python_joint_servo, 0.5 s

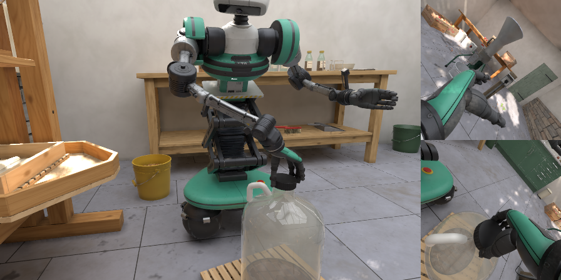R joints 80 15 -92 62 105 -51 -77, 513 47 463, 0 0 -100, -32 95 0, 73, tips 15 5 126, 22 93 126, 4 93 126, -12 89 122, -28 91 108. L joints -30 34 26 126 49 9 79, 487 370 732, 79 -61 -4, -61 -79 -5, 96, tips 15 12 123, 21 -106 124, 4 -106 125, -13 -107 122, -28 -104 102. Torso joints 71. Camera 1226 -312 792, -96 15 -24, 16 99 -2
right.servo_j([1.391, 0.260, -1.608, 1.085, 1.830, -0.891, -1.337])
right.gripper.move(0.073)
right.move_thumb(0.015, 0.005, 0.126)
right.move_index(0.022, 0.093, 0.126)
right.move_middle(0.004, 0.093, 0.126)
right.move_ring(-0.012, 0.089, 0.122)
right.move_little(-0.028, 0.091, 0.108)
left.servo_j([-0.525, 0.598, 0.462, 2.194, 0.861, 0.162, 1.385])
left.gripper.move(0.096)
left.move_thumb(0.015, 0.012, 0.123)
left.move_index(0.021, -0.106, 0.124)
left.move_middle(0.004, -0.106, 0.125)
left.move_ring(-0.013, -0.107, 0.122)
left.move_little(-0.028, -0.104, 0.102)
torso.move(0.071)

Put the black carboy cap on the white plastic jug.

right.servo_j([1.368, 0.237, -1.599, 1.035, 1.833, -0.891, -1.374])
right.gripper.move(0.058)
right.move_thumb(0.017, 0.042, 0.123)
right.move_index(0.020, 0.066, 0.125)
right.move_middle(0.005, 0.078, 0.124)
right.move_little(-0.028, 0.092, 0.109)
